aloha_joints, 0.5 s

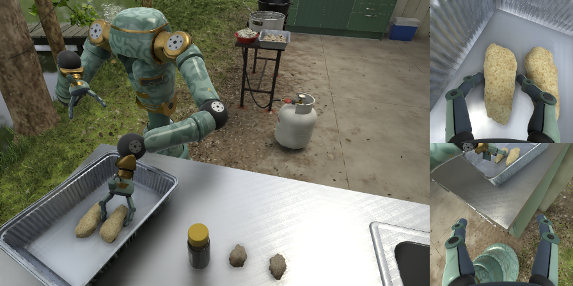R joints 39 22 -33 139 50 -90 114, 338 18 1027, 42 68 -60, 76 -62 -17, 83, tips 0 -50 96, 0 49 97. L joints 53 51 -50 90 -149 61 -36, 548 294 925, 72 16 -68, 27 -96 6, 41, tips 0 25 96, 0 -27 97. Torso joints 376. Camera 766 658 1436, -70 -35 -62, -45 89 1
[0.929, 0.895, -0.878, 1.578, -2.596, 1.062, -0.628, 0.49, 0.000, 0.025, 0.096, 0.000, -0.027, 0.097, 0.682, 0.390, -0.571, 2.431, 0.865, -1.565, 1.998, 1.00, 0.000, -0.050, 0.096, 0.000, 0.049, 0.097, 0.376]

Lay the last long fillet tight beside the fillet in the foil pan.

[0.901, 0.868, -0.795, 1.568, -2.595, 1.091, -0.413, 0.49, 0.000, 0.027, 0.097, 0.000, -0.026, 0.097, 0.682, 0.390, -0.571, 2.431, 0.865, -1.565, 1.998, 1.00, 0.000, -0.049, 0.096, 0.000, 0.049, 0.097, 0.376]
